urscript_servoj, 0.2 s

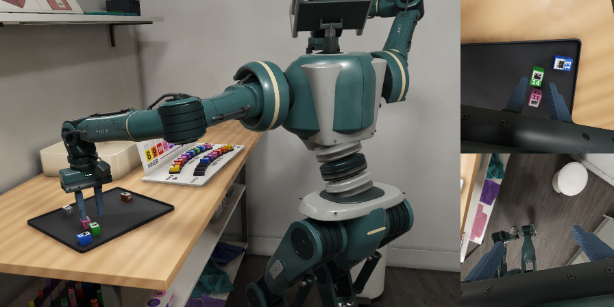R joints -21 137 33 98 -47 87 -150, 416 -296 1136, 0 0 -100, 0 -100 0, 110. L joints 87 126 -97 97 91 -81 158, 129 654 880, 0 -1 -100, -13 99 -1, 31. Torso joints 356. Base. Camera -886 775 1314, 85 -43 -29, -46 -89 -4
servoj([-0.3605, 2.3892, 0.5805, 1.7187, -0.8168, 1.5252, -2.6214]) # right
rq_move(0) # right
servoj([1.5210, 2.2053, -1.6930, 1.6852, 1.5900, -1.4073, 2.7507]) # left
rq_move(182) # left
set_torso([0.356])
set_base([0.000, 0.000, 0.0000])

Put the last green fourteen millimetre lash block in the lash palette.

servoj([-0.3602, 2.3904, 0.5813, 1.7172, -0.8158, 1.5266, -2.6216]) # right
servoj([1.5456, 2.2067, -1.7422, 1.6863, 1.5690, -1.3758, 2.7533]) # left
set_base([0.000, 0.000, -0.0001])
